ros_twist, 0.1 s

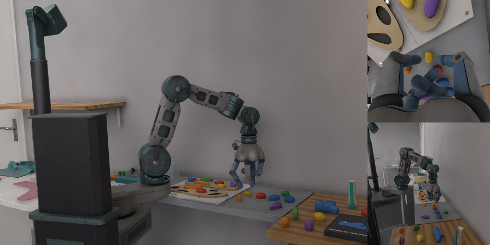R 356 -422 48, 0 0 -100, 1 -100 0, 0, tips 0 -37 157, 36 0 158, 0 -23 98, 16 0 129. Base. Camera -1170 -703 464, 94 33 -11, 33 -94 -5

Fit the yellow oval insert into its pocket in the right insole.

twist: {linear: {x: 0.004, y: 0.003, z: -0.052}, angular: {x: 0.00, y: 0.00, z: -0.11}}
gripper: {position: 0.000}
thumb: {thumb_x: 0.000, thumb_y: 0.000, thumb_z: 0.000}
index: {index_x: 0.000, index_y: 0.000, index_z: 0.000}
middle: {middle_x: 0.000, middle_y: 0.000, middle_z: 0.000}
ring: {ring_x: 0.000, ring_y: 0.000, ring_z: 0.000}
cmd_vel: {linear: {x: 0.000, y: 0.000}, angular: {z: 0.00}}
